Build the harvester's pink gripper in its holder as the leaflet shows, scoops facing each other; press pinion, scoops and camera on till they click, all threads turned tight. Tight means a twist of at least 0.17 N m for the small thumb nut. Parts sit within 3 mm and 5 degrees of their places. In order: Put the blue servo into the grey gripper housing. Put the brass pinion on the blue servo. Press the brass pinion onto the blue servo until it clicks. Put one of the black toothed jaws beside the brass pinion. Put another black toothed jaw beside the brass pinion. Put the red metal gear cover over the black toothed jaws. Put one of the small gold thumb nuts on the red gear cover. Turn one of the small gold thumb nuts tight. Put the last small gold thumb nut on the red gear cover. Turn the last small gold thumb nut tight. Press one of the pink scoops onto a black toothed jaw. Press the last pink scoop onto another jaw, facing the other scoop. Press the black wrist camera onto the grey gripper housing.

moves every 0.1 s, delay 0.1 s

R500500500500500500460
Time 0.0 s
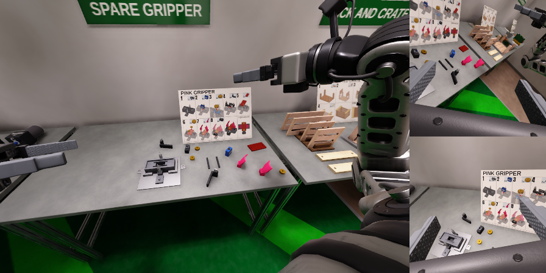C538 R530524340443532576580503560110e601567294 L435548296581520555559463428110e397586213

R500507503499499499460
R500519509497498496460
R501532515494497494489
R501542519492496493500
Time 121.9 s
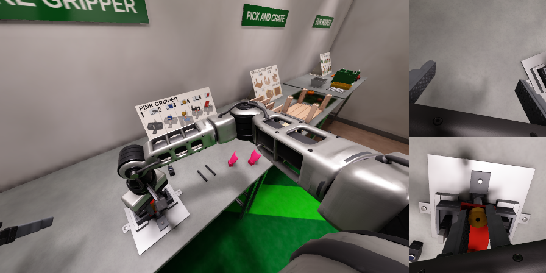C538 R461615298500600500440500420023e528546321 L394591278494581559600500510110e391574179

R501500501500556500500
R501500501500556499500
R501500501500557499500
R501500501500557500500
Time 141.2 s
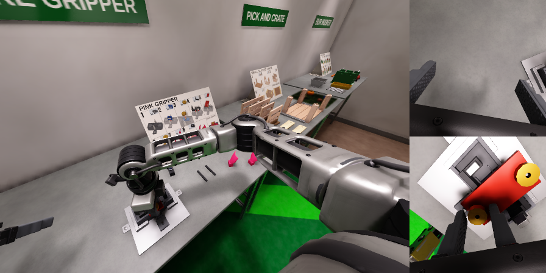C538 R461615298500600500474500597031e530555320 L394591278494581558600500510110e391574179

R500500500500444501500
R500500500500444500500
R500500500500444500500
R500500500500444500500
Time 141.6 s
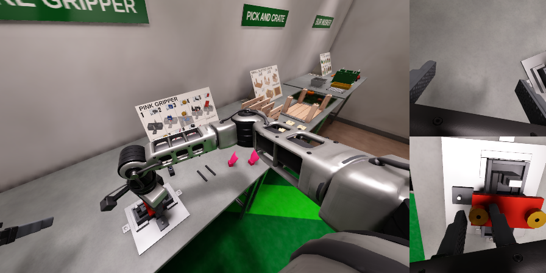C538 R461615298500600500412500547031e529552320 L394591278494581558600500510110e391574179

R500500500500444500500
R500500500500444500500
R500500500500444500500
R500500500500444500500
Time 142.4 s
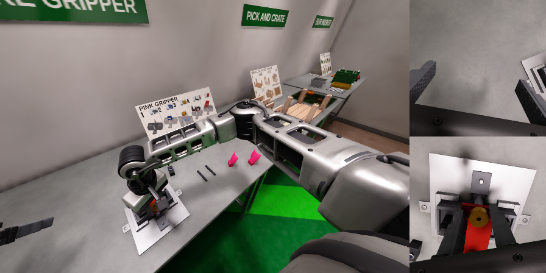C538 R461615298500600500460500408031e528546321 L394591278494581558600500510110e391574179

R500500500500457500500
R500500500500479500500
R500500500500494500500
hold
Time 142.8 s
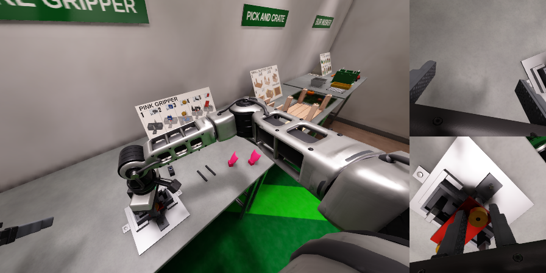C538 R461615298500600500509500400031e528544321 L394591278494581558600500510110e391574179

R500500500500500500484
hold
hold
hold
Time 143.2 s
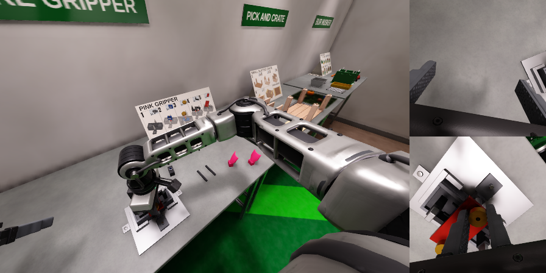C538 R461615298500600500510500400024e528544321 L394591278494581558600500510110e391574179

R500500500500513500500
R500500500500534500500
R500500500500549500500
R500500501500553500500
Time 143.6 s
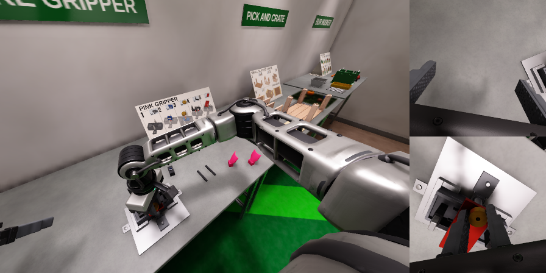C538 R461615298500600500478500403024e528545321 L394591278494581558600500510110e391574179

R500500501500554500500
R500500501500555500500
R500500501500555500500
R501500501500555500500
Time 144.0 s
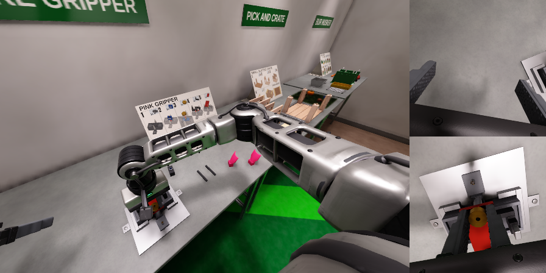C538 R461615298500600500415500448024e528547321 L394591278494581559600500510110e391574179

R501500502500555500500
R501500502500555499500
R501500502500555499500
R502500502500554499500
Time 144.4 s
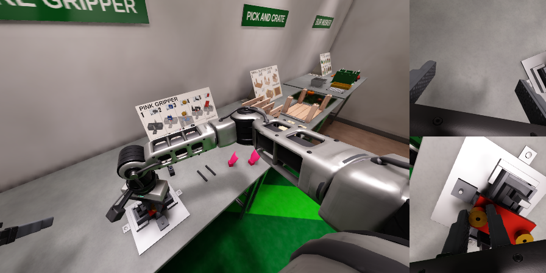C538 R461615298500600500403500525024e529550321 L394591278494581559600500510110e391574179

R502500501500554499500
R502501501500555499500
R502501501500555499500
R502500501500555499500
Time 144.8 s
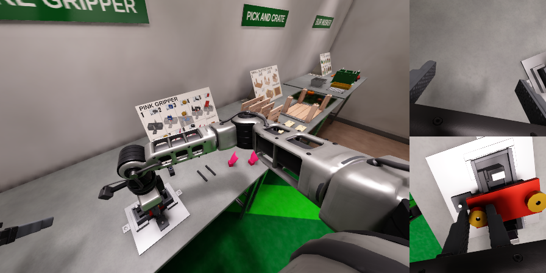C538 R460615298499600499451500587024e529553320 L394591278494581559600500510110e391574179

R502500501500555499500
R502500501500554499500
R502500500500554499500
R502500500500555499500
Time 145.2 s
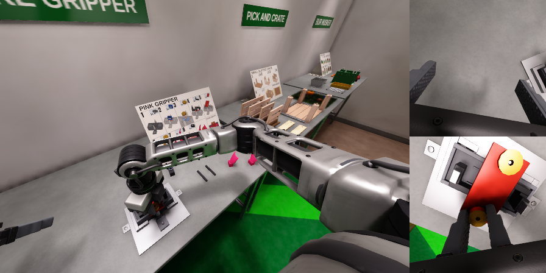C538 R461615298499600500528501596024e530557319 L394591278494581558600500510110e391574179

R501500500500555499500
R501500501500554499500
R501500501500554500500
R501500501500555500500
